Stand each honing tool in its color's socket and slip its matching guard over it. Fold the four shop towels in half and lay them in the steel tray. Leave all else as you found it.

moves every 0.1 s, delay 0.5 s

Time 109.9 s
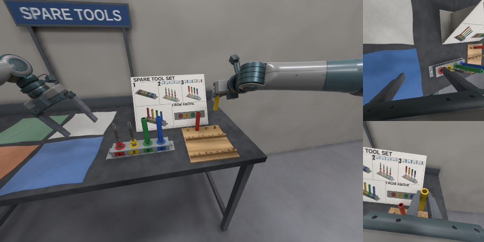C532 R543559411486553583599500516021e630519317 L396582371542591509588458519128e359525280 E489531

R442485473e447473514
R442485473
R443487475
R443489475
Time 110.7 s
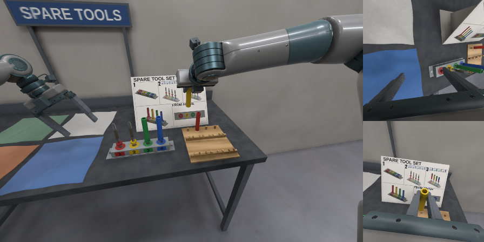C532 R507547394487553584599500516021e602500326 L396582371542591509588458519128e359525280 E489532

R446500478
R446501478
R446500478
R447500479
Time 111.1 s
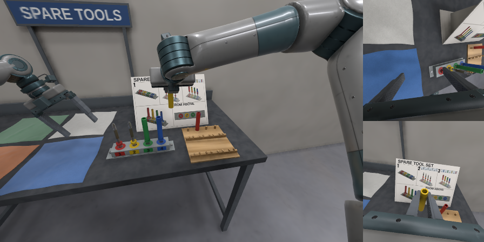C532 R488545387487553583599500516021e583494329 L396582371542591509588458519128e359525280 E489532

R451502480
R458504483e453501494
R468507486
R477510490
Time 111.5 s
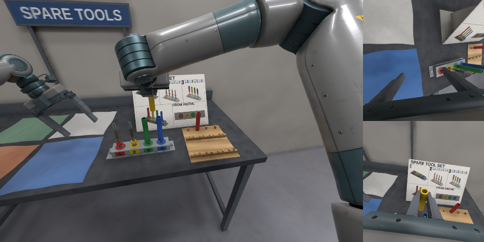C532 R469546380487554583599500516021e564490329 L396582371542591509588457519128e359525280 E489532

R487511494
R495511497
R499509498
R501506498
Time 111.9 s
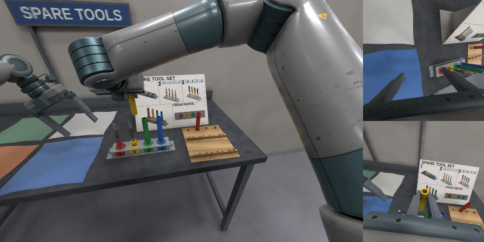C532 R453547374487553583599500516021e546490328 L397582371542590509588457519128e359525280 E489532

hold
hold
hold
R501500500
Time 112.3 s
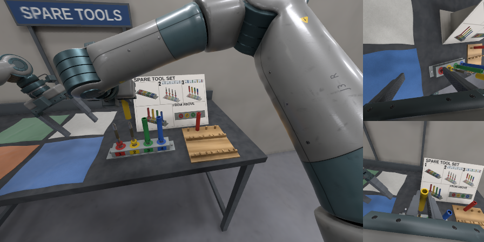C532 R449551372486553584599500516021e539491327 L397582371542590509588457519128e359525280 E489532

R501502499
R501504499
R501505499
R502506499
R502506499
